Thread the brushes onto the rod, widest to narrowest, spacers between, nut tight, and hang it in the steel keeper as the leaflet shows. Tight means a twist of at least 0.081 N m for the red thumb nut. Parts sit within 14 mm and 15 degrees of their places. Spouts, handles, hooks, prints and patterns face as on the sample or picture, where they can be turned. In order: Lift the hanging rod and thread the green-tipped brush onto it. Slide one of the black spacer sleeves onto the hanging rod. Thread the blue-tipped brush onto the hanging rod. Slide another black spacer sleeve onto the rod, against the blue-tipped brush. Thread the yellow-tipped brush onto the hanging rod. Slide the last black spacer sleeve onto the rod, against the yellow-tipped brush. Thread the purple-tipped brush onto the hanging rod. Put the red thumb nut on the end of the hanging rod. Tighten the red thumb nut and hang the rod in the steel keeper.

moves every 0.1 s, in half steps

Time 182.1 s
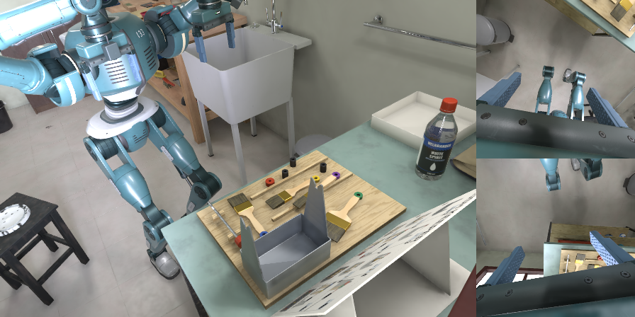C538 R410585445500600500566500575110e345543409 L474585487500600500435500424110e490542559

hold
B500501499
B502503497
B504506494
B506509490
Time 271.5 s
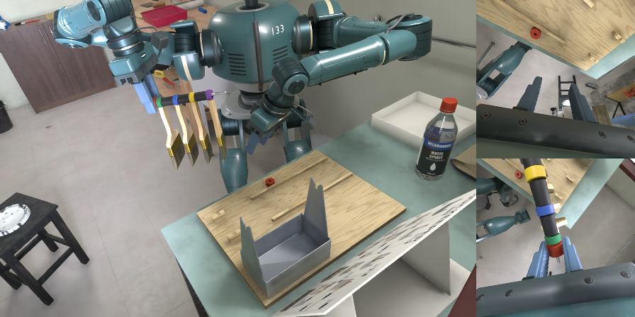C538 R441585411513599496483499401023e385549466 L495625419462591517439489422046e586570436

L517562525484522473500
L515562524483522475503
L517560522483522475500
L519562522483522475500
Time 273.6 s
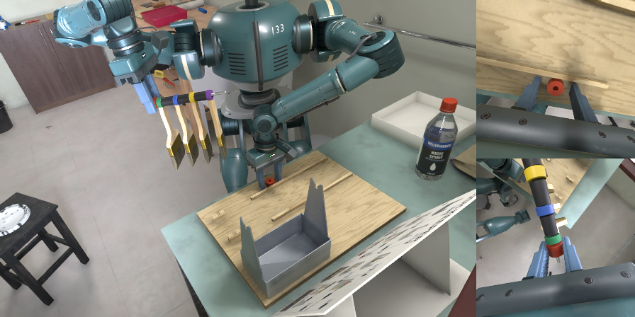C538 R441585411513599496483499401023e385549466 L502664429500600499415500447049e569576431

hold
L500500500500500500460
L500500500500500500460
L500500500500500500460
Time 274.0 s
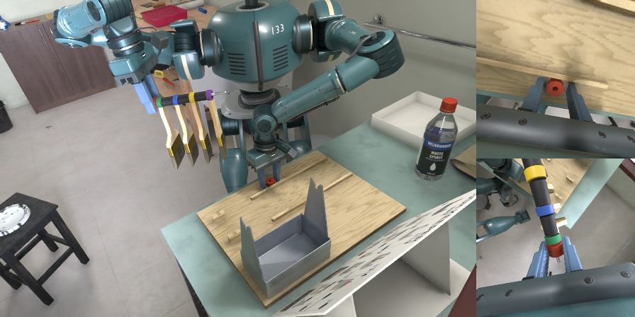C538 R441585411513599496483499401023e385549466 L502664429500600499415500447033e569576431

L500500500500500500462
hold
hold
L500498500
L500488500
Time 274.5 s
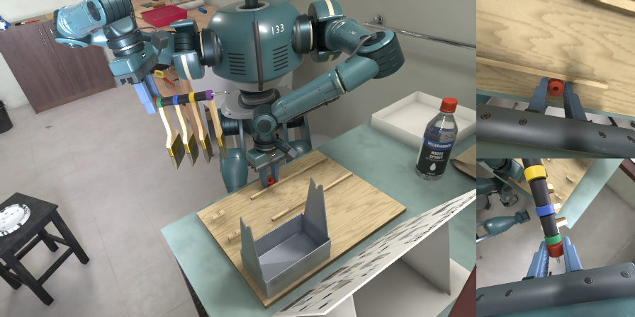C538 R441585411513599496483499401023e385549466 L502664429500600499415500447026e569576431

L500472500502498501500
L497454498507492507500
L495442492514486511500
L495442490521482516500
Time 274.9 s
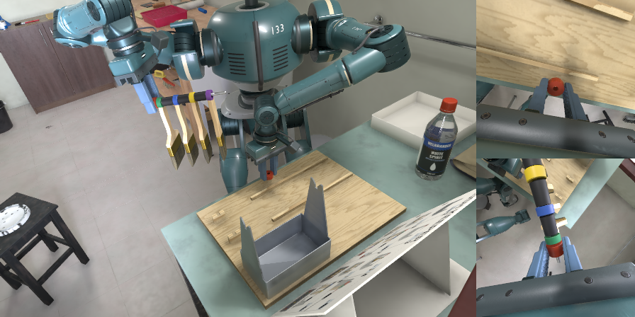C538 R441585411513599496483499401023e385549466 L502655428495600505419499442026e574573432

L493448488523480517500
L493452488521478518500
L490452489521478518500
L490450489524478518500
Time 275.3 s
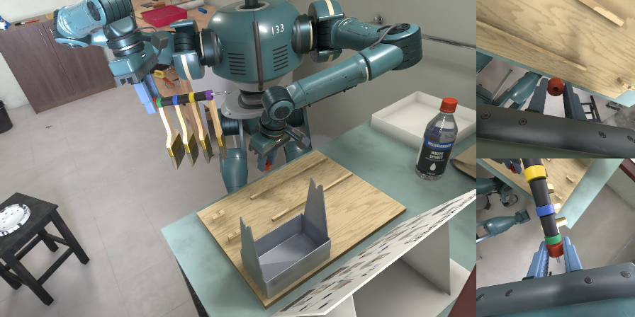C538 R441585411513599496483499401023e385549466 L500644425480596519430499429026e582575434

L491452487524480518500
L491452487521480518500e523504508
L491450487521478518500
L490448486521478518500
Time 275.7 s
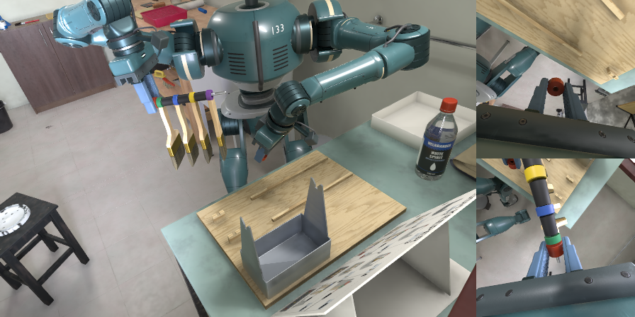C538 R441585411513599496483499401023e385549466 L498633423463588531442504419026e587576436

L493450486523478520500
L493448486524478518500
L491448485523480517500
L491448485521480518500
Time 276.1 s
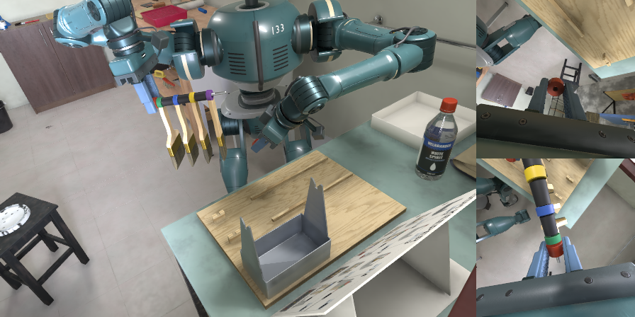C538 R441585411513599496483499401023e385549466 L496621419446575537455512412026e590579437

L491448485521478518500
L493450486521478518500
L491448485521478518500
L492446483523480520500e511504505
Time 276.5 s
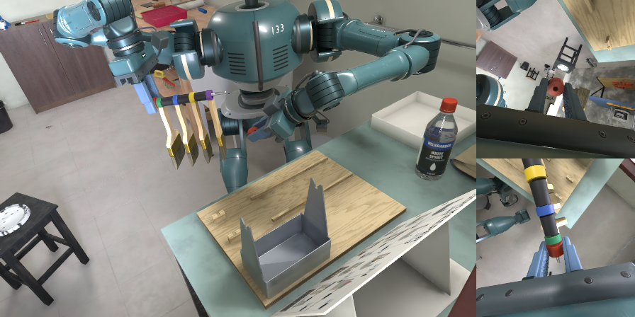C538 R441585411513599496483499401023e385549466 L494610416430560538468521408026e593581438

Re500500500 L493448481523480520500
L492448483521478518500
Re501504503 L492448483523478517500e512504508
L493444481523480517500e513496509
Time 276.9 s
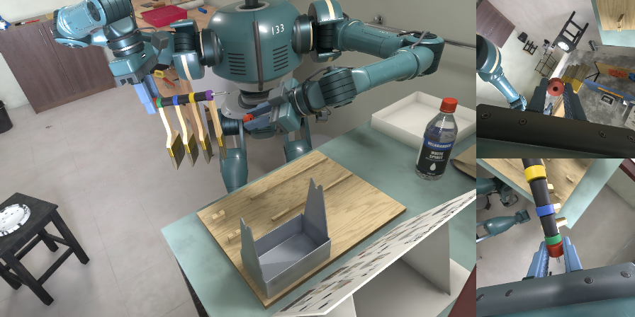C538 R441585411513599496483499401023e385549466 L493598412417543535479534408026e596582440

L494448480521478518500
L494446480523478520500
L495446482523480520500
L495448482521480518500
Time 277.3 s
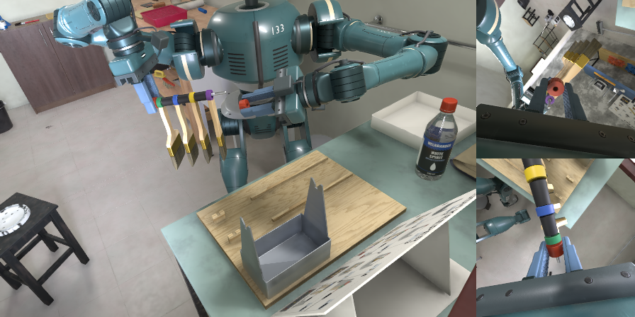C538 R441585411513599496483499401023e385549466 L491586407407525526488547413026e599583441

L495450482520480517500
L496460483517484514500
L498472489512488510500
L499488494
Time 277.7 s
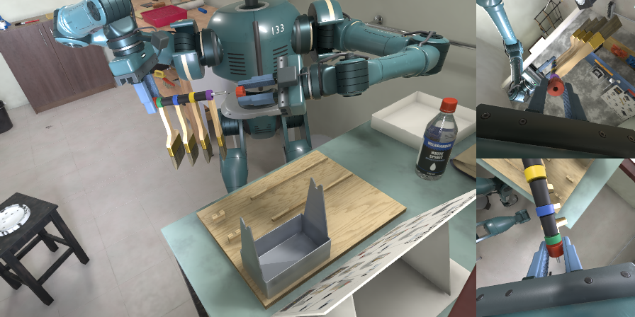C538 R441585411513599496483499401023e385549466 L490578404402512517493557418026e600584442

hold
L500500500
hold
L499498502
L491496499
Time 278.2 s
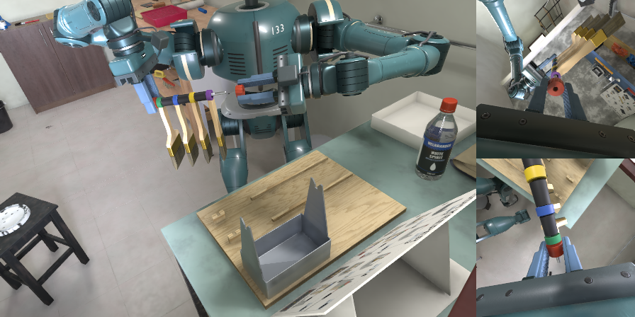C538 R441585411513599496483499401023e385549466 L490577404402512516493557418026e600584442

L482494498
L478496498
L478496498
L479498499
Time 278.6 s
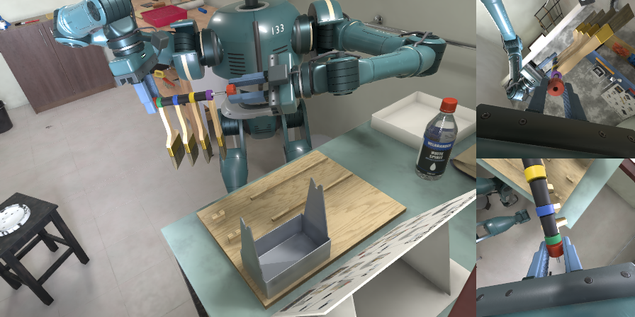C538 R441585411513599496483499401023e385549466 L485576403402512516493557418026e597583440

L482500503
L481502504
L478504505
L476504504
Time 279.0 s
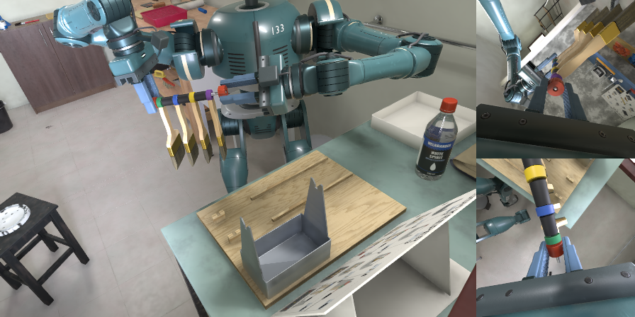C538 R441585411513599496483499401023e385549466 L481576404402512516493557418026e594583439

L476504504
L479502503
L483500504
L492500502
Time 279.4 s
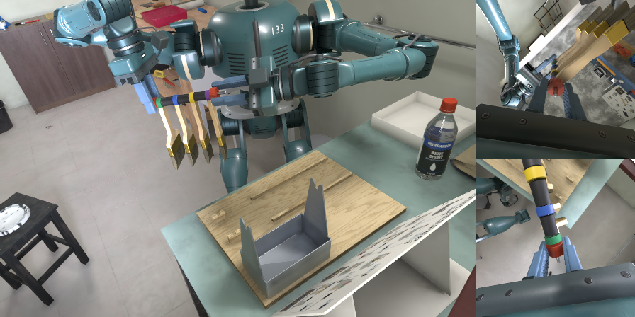C538 R441585411513599497483499401023e385549466 L477577404402512516494557418026e591583437

hold
hold
hold
L499500502478502505500e500502500
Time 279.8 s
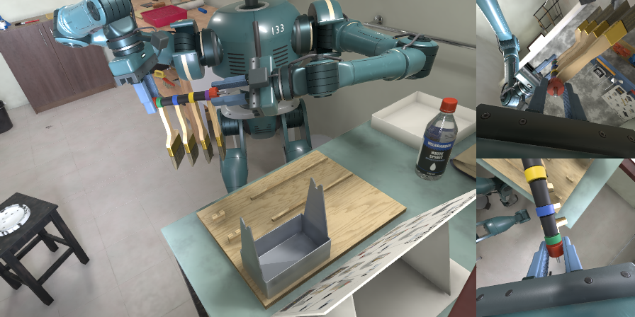C538 R441585411513599496483499401023e385549466 L477577404402512516493555417026e591583437

L499500502451506509500
L497498501428508513500
L497498501411510517500
L497500501403512518500
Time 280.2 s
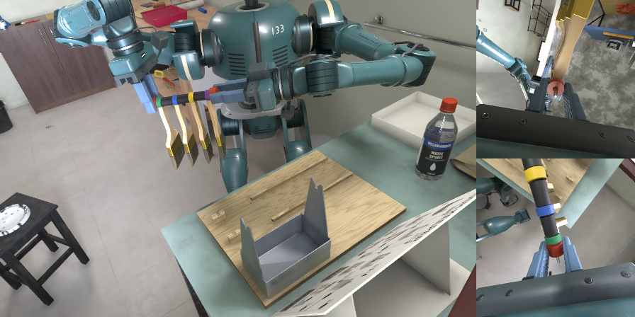C538 R441585411513599496483499401023e385549466 L477577404402512515484500401026e590588437

L497500501403512518500
L499500502403512518500e487534499
L499500502403510518500
L499500502401510517500
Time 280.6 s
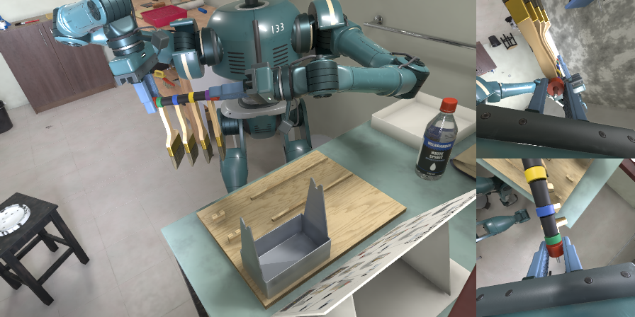C538 R441585411512599496483499401023e385548466 L477577404402511515481431430026e588595437

L497500501403512518500
L497498501401512517500
L497498501401512517500e484526499
L497498501404512517500
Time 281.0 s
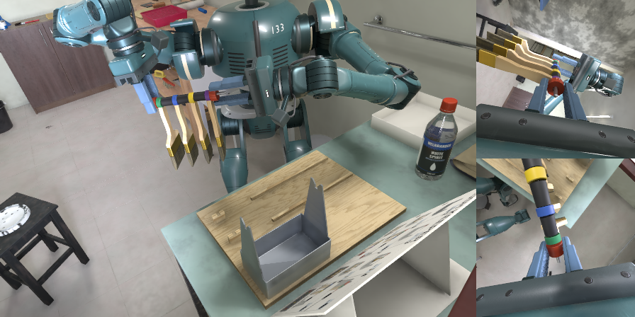C538 R441585411513599496483499401023e385549466 L476577404402512516488401498026e585602437

L497498501407510516500
L497498501421508516500
L499500502440508512500
L497500501467504507500
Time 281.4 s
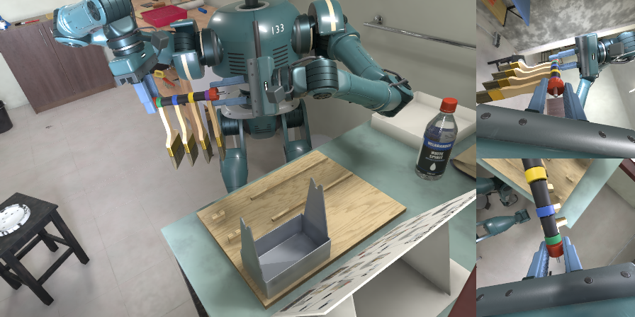C538 R441585411513599496483499401023e385549466 L476577404402511516498413549026e581606437

hold
hold
hold
L499498502502500501514
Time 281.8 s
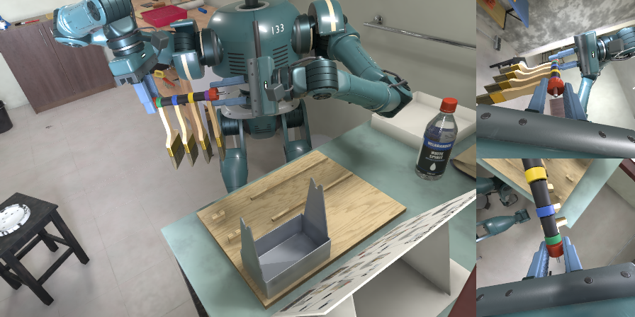C538 R441585411513599496483499401023e385549466 L476577404402511516498414551027e581607437

hold
hold
hold
L500502500506500499500
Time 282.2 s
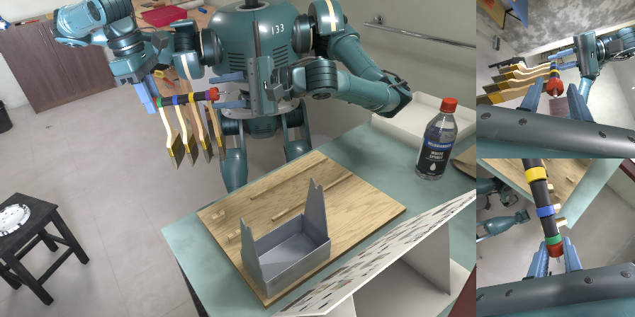C538 R441585411513599496483499401023e385549466 L476577404402511516498413550040e581607437

L500500500525498495500
L500500500549494491500
L500500500574492488500e517478499
L500500500595490485500
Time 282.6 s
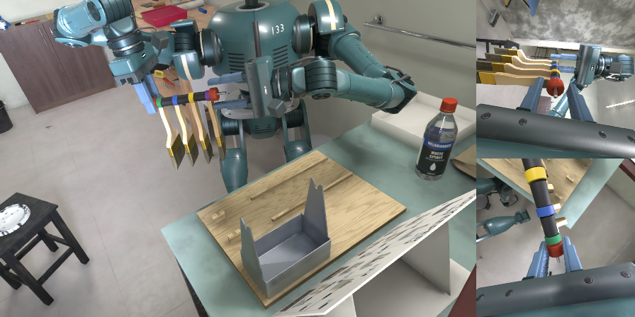C538 R441585411513599496483499401023e385549466 L476577404402511516490401508040e583604437

L501500498603488483500
L500500500603488483500
L502500501603488483500
L502500501603490483500e514468500
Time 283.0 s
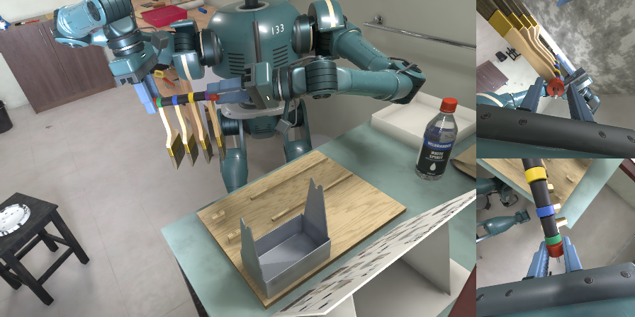C538 R441585411513599496483499401023e385549466 L476577404402511516481427434040e586598436

L500500500603490483500
L500500500603488483500
L500500500603488483500
L500500500603488483500e511462502
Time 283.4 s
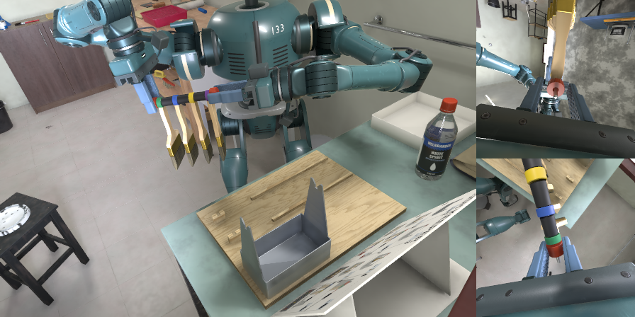C538 R441585411513599496483499401023e385549466 L476577404402511516484498401040e589591437

Re498504499 L500498500603488483500
L501500503603490483500e509460501
L500502500603490483500
L501498498603488483500
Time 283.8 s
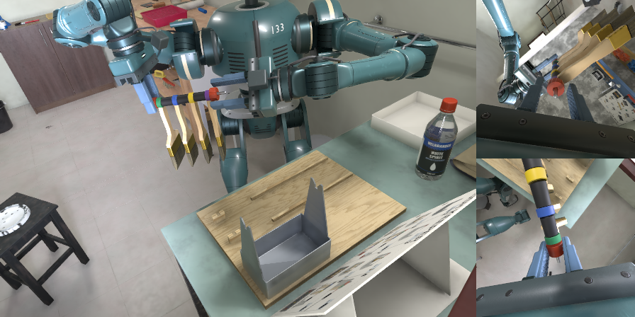C538 R441585411513599496483499401023e385549466 L476577404402511516496570429040e591582437

L502500501605488481500
L502500501602490482500
L500500500603490483500
L500500500603488483500e498456506
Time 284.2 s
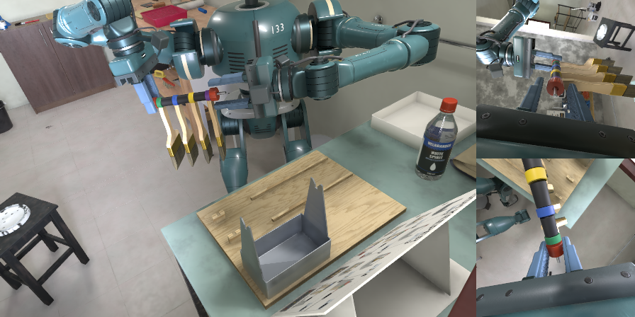C538 R441585411513599496483499401023e385549466 L476577404402511516511599501040e592575438

L499500502603488483500
L499498502603488483500
L500500500603490483500
L500500500603490483500
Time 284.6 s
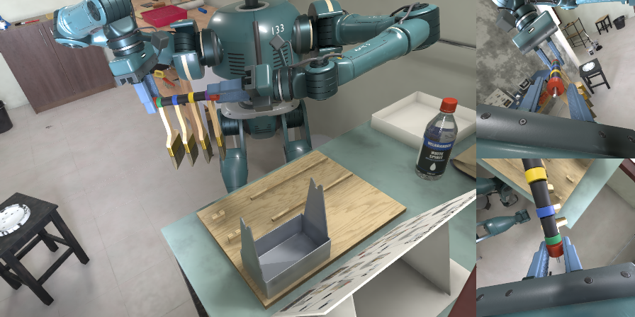C538 R441585411513599496483499401023e385549466 L476577404402510516519567572040e591566439

L500500500603490483500
L501500503602490482500
L500500500602488482500
L500500500603488483500e485458509
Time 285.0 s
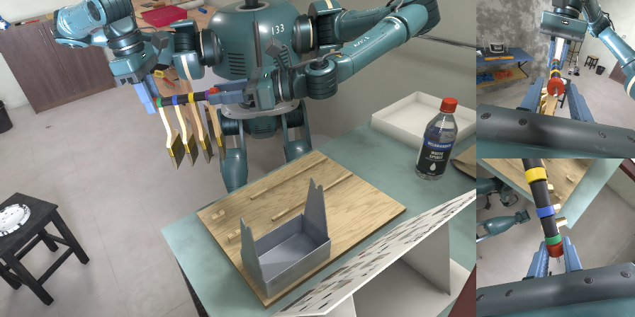C538 R441585411513599496483499401023e385549466 L476577405402510516515493599040e589559441

L500500500603490483500
L499498502603490483500
L500500500603488483500
L500500500603490483500
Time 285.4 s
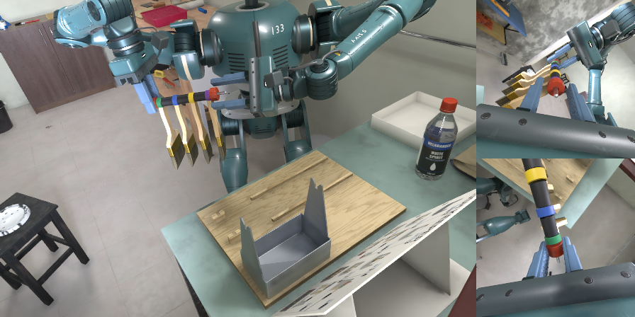C538 R441585411513599496483499401023e385549466 L476577405402510516503424565040e585551443

L500500500603490483500
L500500500599490483500e479468510
L501500503583490485500
L500500500561492489500
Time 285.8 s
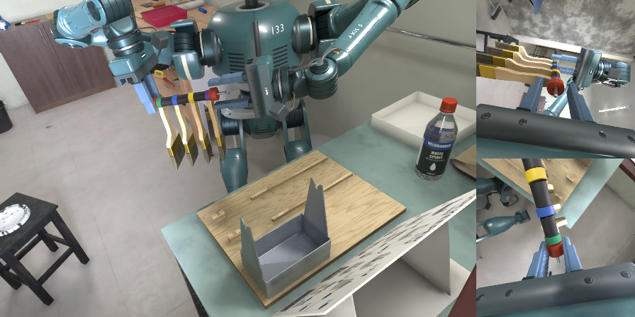C538 R441585411513599496483499401023e385549466 L476577405402511516489401502040e581545445

L500500500534496495500
L500500500
L500500500503500499500
L500500500500500500460
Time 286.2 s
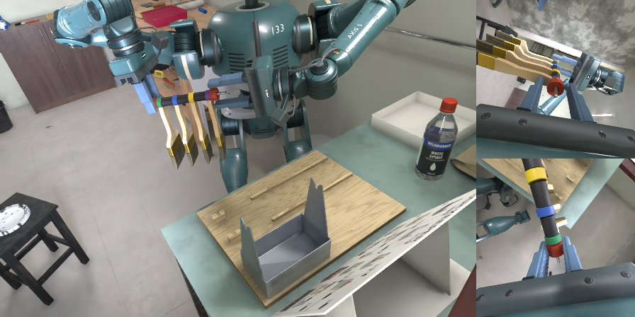C538 R441585411513599496483499401023e385549466 L476577405402510516488401492040e580544445

hold
hold
hold
L502500501496502500500
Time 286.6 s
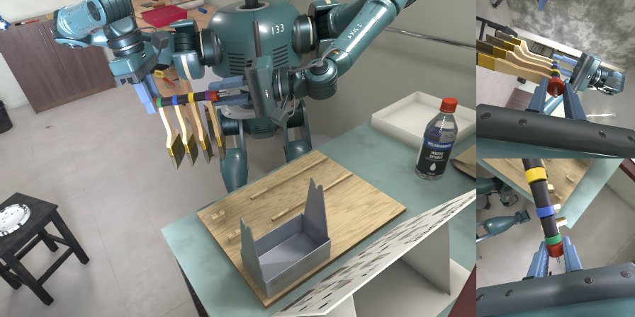C538 R441585411513599496483499401023e385549466 L476577405402511516488401492026e580544445

L502500501476504504500
L500500500451506509500
L500500500426508512500e513516494
L500498500405510515500
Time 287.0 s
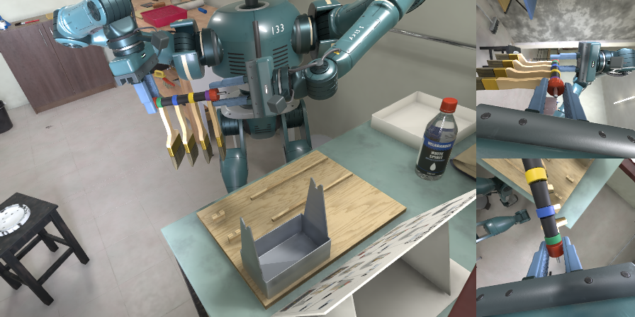C538 R441585411513599496483499401023e385549466 L476577405402511516496407536026e582546444

L499500502398512518500
L502500501397512517500
L502500501397512517500e516528494
L500500500395512519500
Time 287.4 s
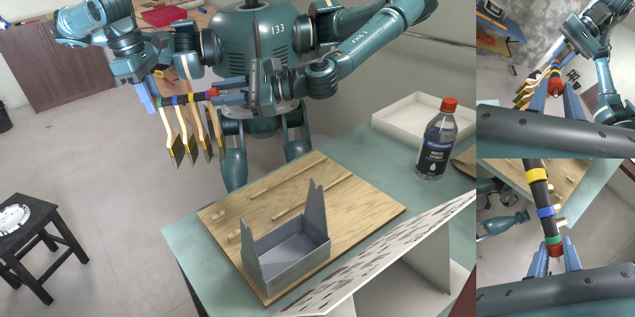C538 R441585411513599496483499401023e385549466 L476577405402511517511460591026e586553442

L500500500395512519500
L500498500395510519500
L500500500398510518500
L500500500398512518500e509532494
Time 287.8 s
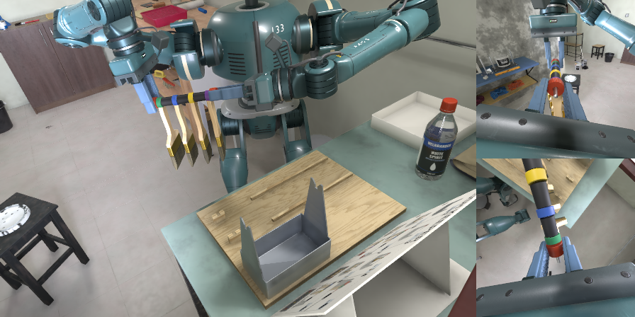C538 R441585411513599496483499401023e385549466 L476577405402511516519539590026e590561440

L500500500397512517500
L499498502398510518500
L499498502397512520500
L500500500397512520500
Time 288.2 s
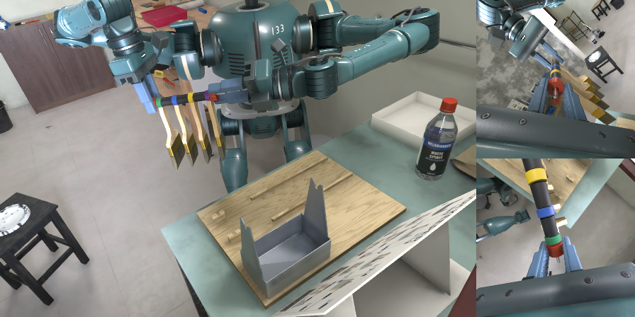C538 R441585411513599496483499401023e385549466 L476577405402511516516593534026e591569439

L500500500398512518500
L502500501395512519500e503536495
L501498503397512520500
L499500502397512520500
